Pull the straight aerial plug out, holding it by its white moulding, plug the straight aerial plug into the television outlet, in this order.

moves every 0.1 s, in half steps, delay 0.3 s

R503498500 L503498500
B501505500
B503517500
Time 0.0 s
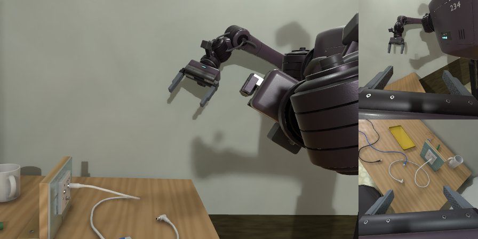C509 R506518470451574455415472545110e611485521 L539510355515509598589543482110e613489267

B505530500
L504502485 B506536500
B505530500
B503516500
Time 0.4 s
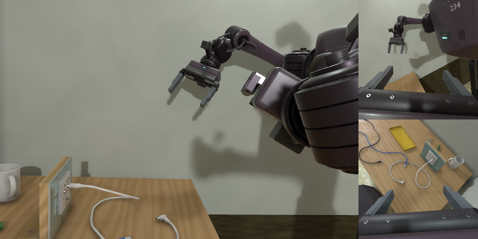C509 R506518464451574454415473546110e611485514 L540510349515510598589543482110e614489260

hold
hold
hold
hold
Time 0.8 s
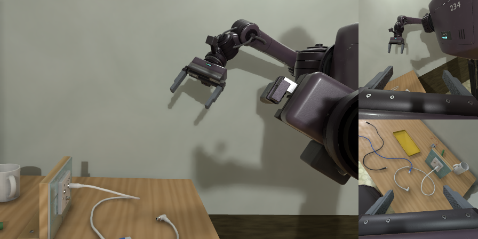C509 R508517452451575455415472545110e612485505 L541511337515508599589543483110e614489251

hold
hold
hold
hold
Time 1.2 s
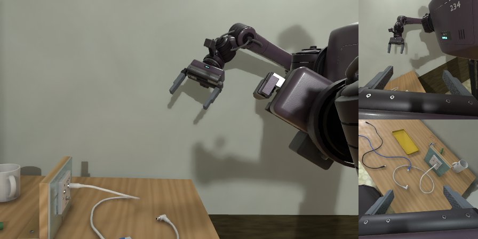C509 R507518455451574454415472546110e612485506 L541510340515509598589543482110e614489252

hold
R482506491498508499494
R460516477498516496482
R440528467496522492500
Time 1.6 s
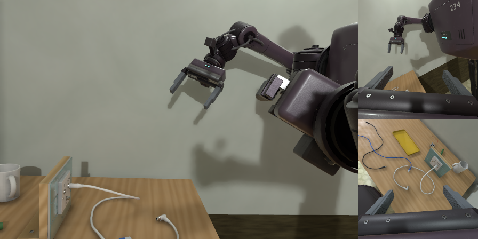C509 R507518455451574455415472545110e612485506 L541510339515509598589543482110e614489251

R426536461494528491476
R422544463494532491500
R424548465496534492489
R427550467496534492500
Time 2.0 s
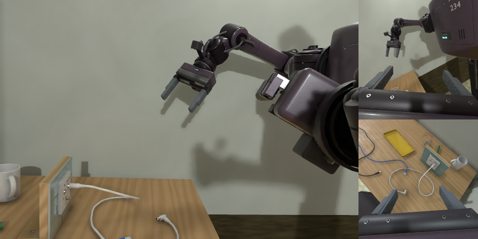C509 R495524448448576460423478559081e596484510 L541510339515509598589543482110e614489252

R427552467496532492489
R427554470494532491500
R429556471494532491489
R429558471496532492500
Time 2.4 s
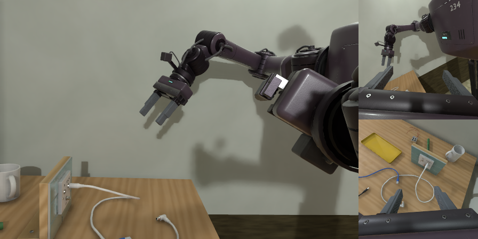C509 R477535440446579471438486577058e571487508 L541510339515509598589543482110e614489252

R429560474496532492493
R431560475496532492500e416528449
R434560475496532492500
R439554478496530492500
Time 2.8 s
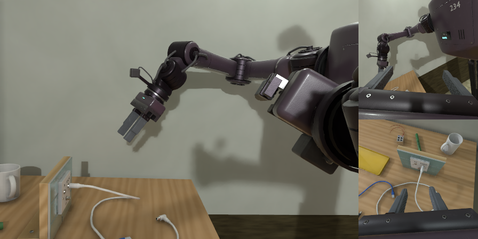C509 R461549434446582481458494591040e550494500 L541510339515509598589543482110e614489252

R448552483496526492500
R458540486496522495500
R472526491498516499500
R487510498500508500500
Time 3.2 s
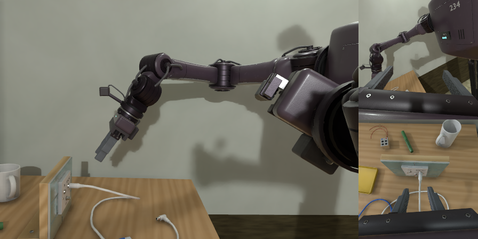C509 R447562428449585490479499598040e536500488 L541510339515509598589543482110e615489252

hold
R502498501
hold
R500502500500500500497
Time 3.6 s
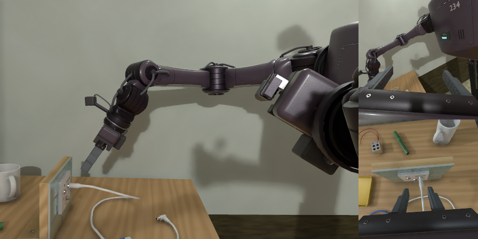C509 R443566427449586493486500599040e532502484 L541510339515509598589543482110e615489251

R496510502
R489520504500500500491
R484534505
R479544504499500502496
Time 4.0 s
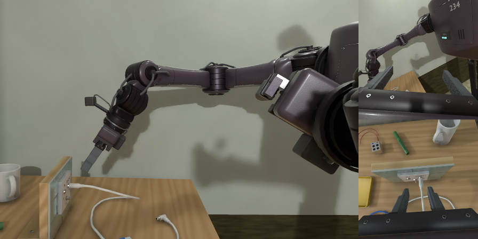C509 R442567427449586493486500599039e532502483 L541510339515509598589543482110e615489252

R480550503
R482548504
R489536502
R494522501
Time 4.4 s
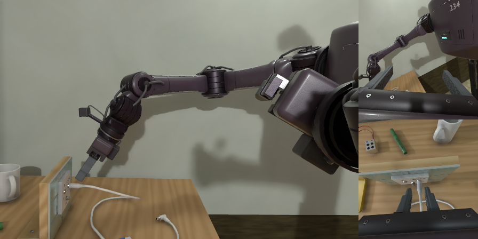C509 R437576428449586493486500599027e530506481 L541510339515509598589543482110e615489252

R498510499
hold
hold
R504498501500500500473
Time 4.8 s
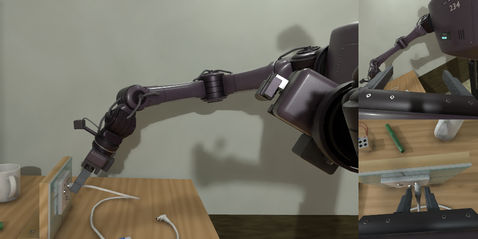C509 R435582428449586493486500599027e529508479 L541510339515509598589543482110e615489252

hold
R502498501
hold
hold
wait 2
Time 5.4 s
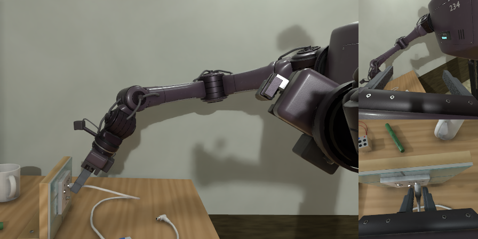C509 R435582428449586493486500599013e529508479 L541510339515509598589543482110e615489252

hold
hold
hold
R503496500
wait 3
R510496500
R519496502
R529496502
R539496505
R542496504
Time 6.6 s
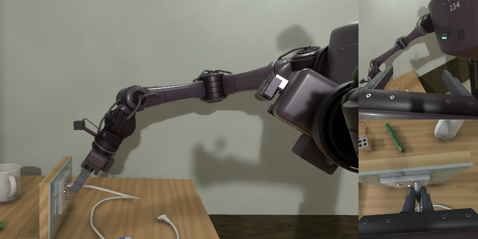C509 R435582428449585493486500599012e530508480 L540511339515509598589543482110e615489252

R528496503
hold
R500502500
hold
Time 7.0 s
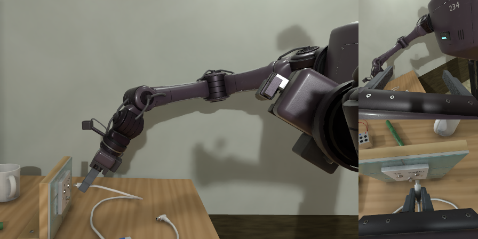C509 R442582429449585493486500599013e533507484 L541510339515509598588543482110e615489252

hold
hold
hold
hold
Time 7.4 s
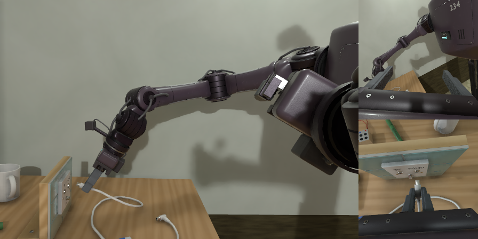C509 R442582429449586493486500599012e533507483 L540511339515509598589543482110e615489252

R502498501
hold
hold
hold
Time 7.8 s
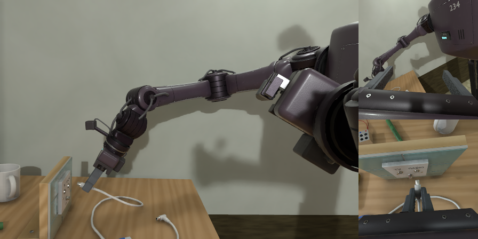C509 R442582429449586493486500599012e533507484 L541510339515509598589543482110e615489252

R507498488503498490500
R508500473504498478500
R505500461503500472500
R503498460503500472500
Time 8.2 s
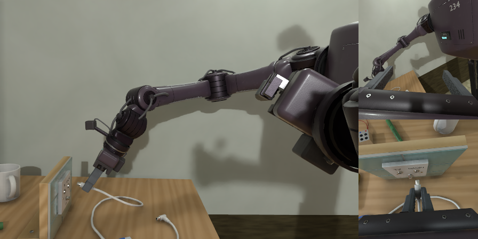C509 R443582428452587493485500599012e532507482 L541510340515509598589543482110e615489252

R500496470504498475500
R495494484505498476500
R492494494504500485500
R492496497
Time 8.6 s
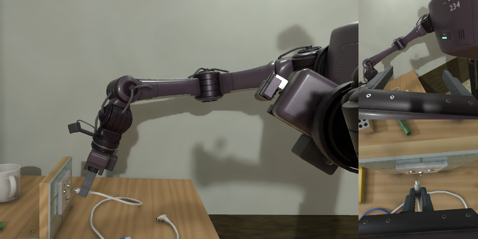C509 R443582420470595495485500599012e523507468 L540511339515509598589543482110e615489252

R497498500
hold
hold
hold
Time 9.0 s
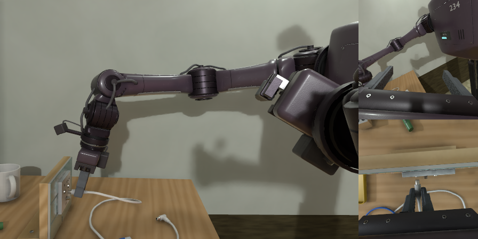C509 R441582419477597497485500599012e519505461 L541510339515509598589543482110e615489252

hold
hold
R502500501
hold
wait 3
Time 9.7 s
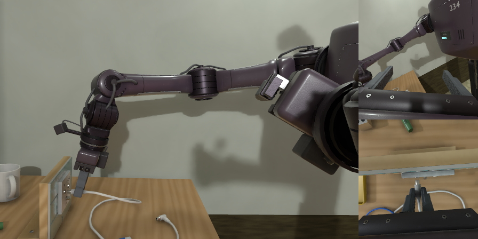C509 R441582419477597497485500599012e519505461 L541510339515509598589543482110e615489252

hold
R500498500
R497498500
R494498501
R493498500
R491498498
R488498499
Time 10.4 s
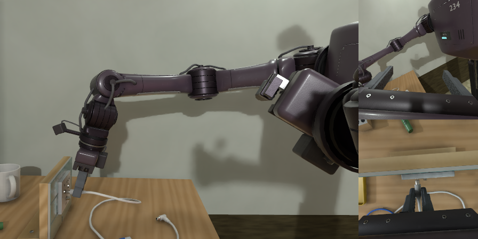C509 R439582419477597497485500599012e519505459 L541510339515509598589543482110e615489252

R486500499
R481500498499500502500
hold
R486500499
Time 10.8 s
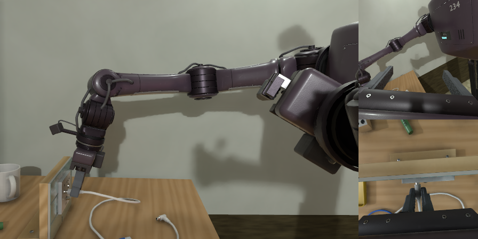C509 R438582419478597497484500599012e517504456 L541510339515509598589543482110e615489252

R493500500
R500498500
R502498501
R504498501
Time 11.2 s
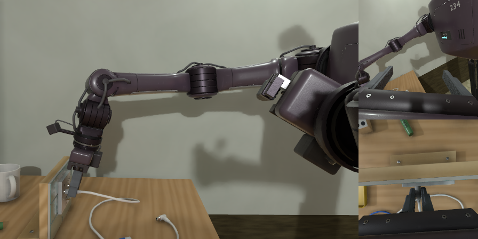C509 R437582419478597497484500599012e517504455 L541510339515509598589543482110e614489252

hold
hold
R504498501500500500510
R503498500
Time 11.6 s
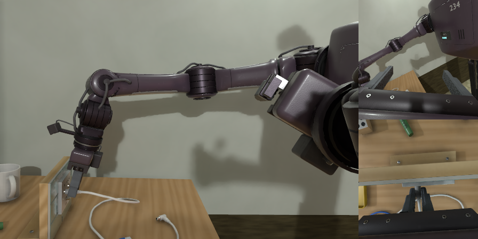C509 R437582419477597496485500599012e517504457 L540510339515509598589543482110e615489252

hold
hold
hold
hold
R503498502500500500514
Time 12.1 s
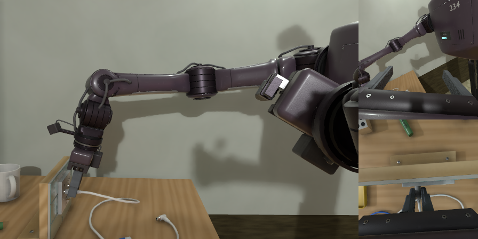C509 R437582419477597497485500599020e517504456 L541510339515509598589543482110e615489252

hold
hold
hold
R504496501499500502518
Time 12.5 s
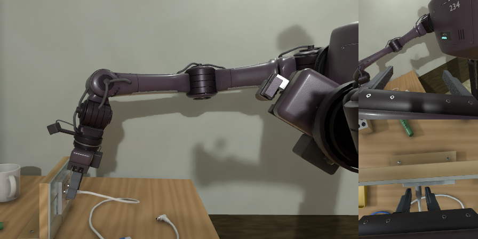C509 R437582419477597497485500599036e517504456 L541510339515509598589543482110e615489252

R510478503
R521458506500500500530
R536438505e506470532
R548432506e510454543
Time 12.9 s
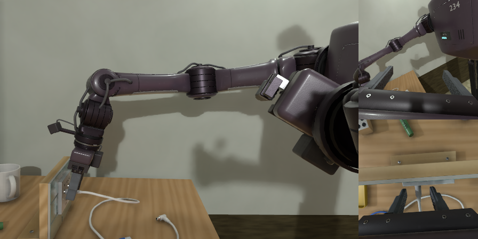C509 R438580419477597496485500599054e518504458 L541511339515509598589543482110e615489252

R545446507e511456536
R534468505e509472522
R518486503e500490503
Re498496496
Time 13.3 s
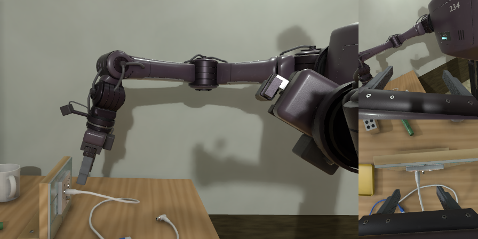C509 R446567420476597496484500599080e521496468 L541510339515509598589543482110e615489252

hold
R503498500
hold
hold
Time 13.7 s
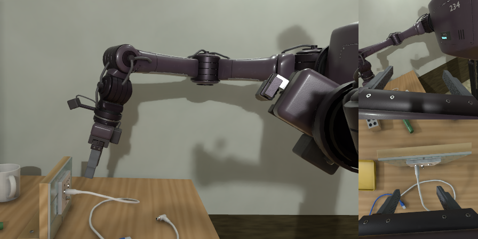C509 R448566421477597496485500599080e521494469 L541511339515509598589543482110e615489252

hold
hold
hold
hold
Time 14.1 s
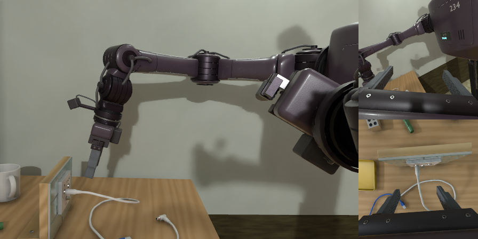C509 R448565421477597496485500599080e521494469 L541510339515509598589543482110e615489252

hold
hold
hold
hold
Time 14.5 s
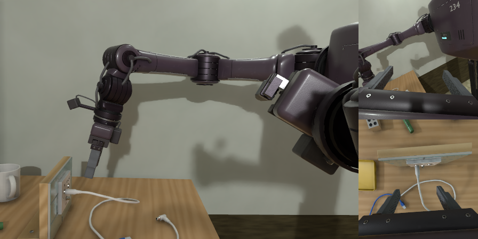C509 R448566420477597496485500599080e521494469 L541510339515509598589543482110e615489252

hold
hold
hold
hold
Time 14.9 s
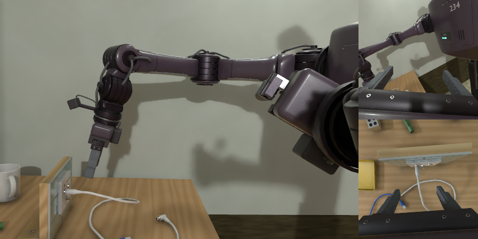C509 R448566420477597496485500599080e521494469 L541510339515509598589543482110e615489252

done
